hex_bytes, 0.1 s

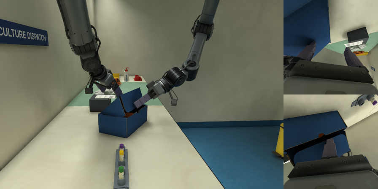R -14 226 777, -81 56 -20, 2 -32 -95, 0. L -137 189 840, 26 73 64, -83 -17 54, 93. Base. Camera 346, 0 23 97, 100 -2 0

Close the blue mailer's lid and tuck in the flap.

800800800800800800FFF80080080080080080000A800800800
